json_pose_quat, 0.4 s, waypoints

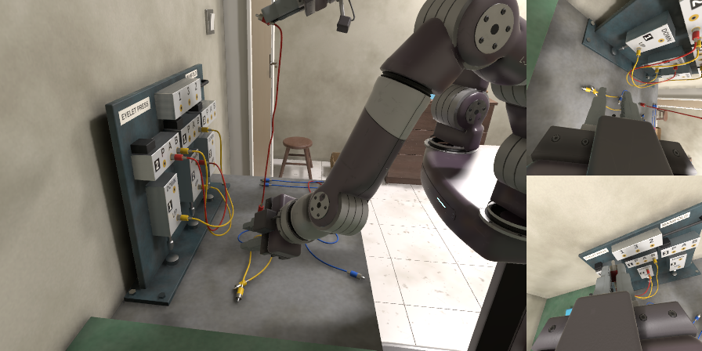R 534 -41 582, 91 11 -41, 0 -97 -26, 12. L 532 233 210, 64 -49 -59, 1 -77 64, 26. Base. Camera 430 777 592, 13 -90 -42, -99 -14 0
{"right": {"position": [0.534, -0.041, 0.582], "rotation": [0.111, -0.837, 0.071, -0.532], "gripper": 0.012}, "left": {"position": [0.532, 0.233, 0.210], "rotation": [0.318, 0.885, 0.118, 0.320], "gripper": 0.026}, "base": [0.000, 0.000, 0.000]}

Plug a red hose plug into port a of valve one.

{"right": {"gripper": 0.000}}
